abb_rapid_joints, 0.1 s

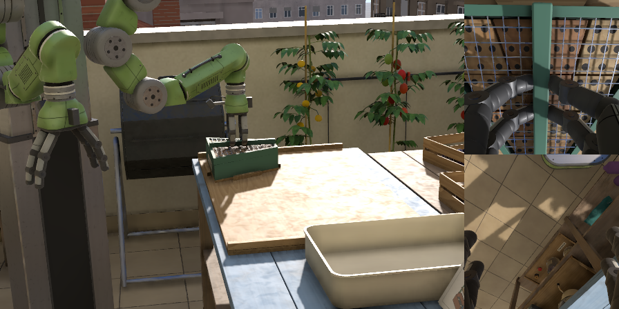R joints 6 -46 96 68 105 164 9, 396 -232 228, 0 0 -100, 0 100 0, 126, tips 18 -74 147, 18 74 147, -18 74 147, -18 -74 147. L joints 80 -33 56 86 54 -140 -64, 132 499 100, 0 1 -100, -79 61 0, 8, tips 18 11 145, 18 -13 145, -18 -13 145, -18 12 145. Torso joints 779. Base. Camera 1564 -885 613, -70 66 -27, 69 72 -3
T_ROB_R: MoveAbsJ [6.0,-45.8,96.1,67.9,105.3,164.4,9.4], vmax, fine, tool0;
T_ROB_R: g_MoveTo 126.1;
T_ROB_R: Set_thumb [18.4,-73.8,146.7];
T_ROB_R: Set_index [18.4,73.6,146.7];
T_ROB_R: Set_middle [-18.4,73.6,146.7];
T_ROB_R: Set_ring [-18.4,-73.6,146.7];
T_ROB_L: MoveAbsJ [80.3,-33.5,56.5,86.1,53.7,-139.7,-64.1], vmax, fine, tool0;
T_ROB_L: g_MoveTo 8.5;
T_ROB_L: Set_thumb [18.4,11.3,145.3];
T_ROB_L: Set_index [18.4,-13.2,145.3];
T_ROB_L: Set_middle [-18.4,-12.8,145.5];
T_ROB_L: Set_ring [-18.4,11.8,145.5];
Set_torso [778.9];
Set_base [0.0,0.0,0.0];

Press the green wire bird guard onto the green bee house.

T_ROB_R: MoveAbsJ [5.9,-45.9,96.5,67.6,105.2,164.5,9.3], vmax, fine, tool0;
T_ROB_L: MoveAbsJ [80.3,-34.0,56.9,86.0,54.0,-140.1,-63.9], vmax, fine, tool0;
T_ROB_L: g_MoveTo 0.0;
T_ROB_L: Set_thumb [18.3,-22.7,122.3];
T_ROB_L: Set_index [18.4,33.8,109.3];
T_ROB_L: Set_middle [-18.4,34.2,109.4];
T_ROB_L: Set_ring [-18.4,-35.1,108.0];
Set_base [-0.1,0.1,0.0];
